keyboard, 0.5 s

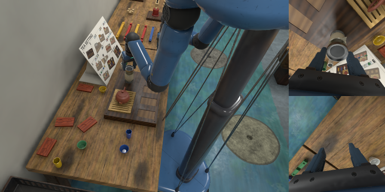R 194 868 1301, 0 100 -1, -70 0 -72, 64. L -32 834 1017, -6 99 16, -93 0 -36, 57. Base. Camera 985, 6 73 68, 100 -8 0

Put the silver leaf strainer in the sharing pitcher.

L> d1 f13 x6
